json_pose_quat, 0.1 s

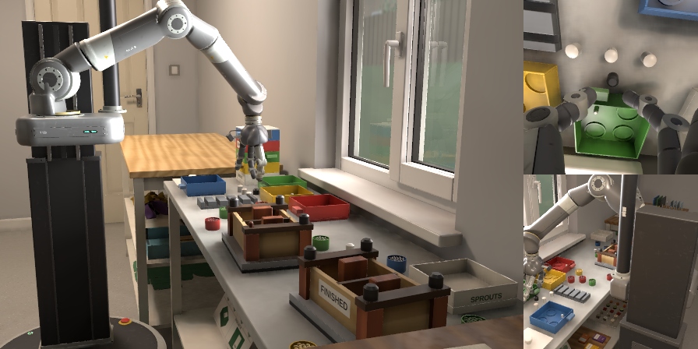R -40 638 837, 3 5 -100, -100 -7 -3, 35, tips 0 -32 177, 30 123 159, 0 27 178, -30 126 155. Base. Camera 1737 149 1176, -95 27 -18, 28 96 0
{"arm": {"position": [-0.040, 0.638, 0.837], "rotation": [0.027, -0.733, 0.680, 0.005], "gripper": 0.035, "thumb": [0.000, -0.032, 0.177], "index": [0.030, 0.123, 0.159], "middle": [0.000, 0.027, 0.178], "ring": [-0.030, 0.126, 0.155]}, "base": [0.000, 0.000, 0.000]}

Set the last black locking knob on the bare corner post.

{"arm": {"position": [-0.044, 0.638, 0.839], "rotation": [0.047, -0.638, 0.767, 0.036], "gripper": 0.032, "thumb": [0.000, -0.029, 0.176], "index": [0.030, 0.126, 0.155], "middle": [0.000, 0.026, 0.178]}}
